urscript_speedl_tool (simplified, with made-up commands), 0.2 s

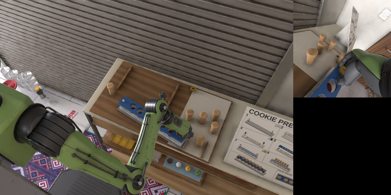R 100 1113 500, 0 100 1, 94 1 -34, 39, tips 15 21 125, 24 73 125, 7 79 127, -10 40 66. Base. Camera 1210, -4 85 52, 100 4 0

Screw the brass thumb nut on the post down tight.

speedl(in_tool([0.025, 0.046, 0.000, 0.00, -0.01, 0.11]), a=5)
rq_move(161)
set_thumb([0.000, 0.000, 0.000])
set_index([0.000, 0.000, 0.000])
set_middle([-0.001, -0.008, 0.000])
set_ring([0.000, 0.000, 0.000])
set_base([0.000, 0.000, 0.00])
